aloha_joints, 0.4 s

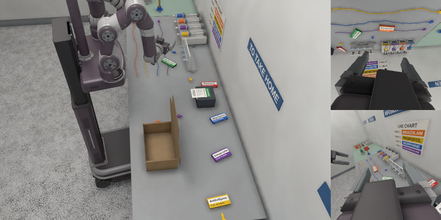R joints 7 5 39 131 -62 -77 8, 397 -36 1212, 58 79 -19, 80 -60 -6, 94. L joints 68 -3 37 127 91 39 9, 301 408 1135, 68 1 -73, 23 94 23, 94. Torso joints 850. Base. Camera 3 -1379 2186, 19 64 -75, 96 -28 0
[1.187, -0.047, 0.642, 2.211, 1.588, 0.678, 0.155, 1.00, 0.122, 0.084, 0.678, 2.288, -1.078, -1.337, 0.139, 1.00, 0.850, 0.000, 0.000, 0.000]

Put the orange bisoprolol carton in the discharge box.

[1.188, -0.056, 0.644, 2.219, 1.589, 0.679, 0.151, 1.00, 0.132, 0.083, 0.679, 2.291, -1.088, -1.341, 0.138, 1.00, 0.850, 0.041, 0.066, 0.033]
